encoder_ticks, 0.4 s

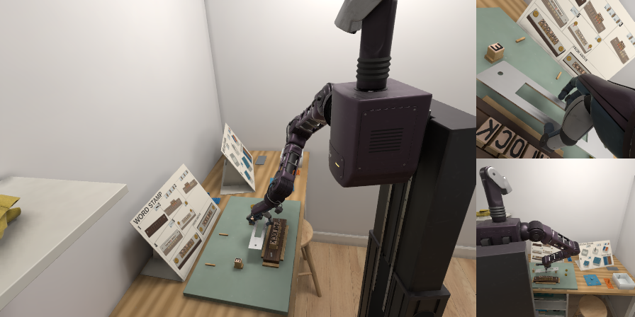R joints 16 59 -76 113 -8 -61 99, 321 -234 98, -3 1 -100, 97 -25 -3, 28, tips 13 12 91, 13 68 91, 5 38 53, -8 35 47, -18 35 43. Torso joints 888. Base. Camera 324 617 835, 6 -89 -45, -99 -1 -11
2226,2722,1185,3339,1952,1351,3180,28,13,12,91,13,68,91,5,38,53,-8,35,47,-18,35,43,888,0,0,2048

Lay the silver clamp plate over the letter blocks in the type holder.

2156,2705,1152,3365,1833,1295,3254,13,13,17,90,14,61,90,5,37,54,-8,35,47,-18,35,43,888,0,0,2048
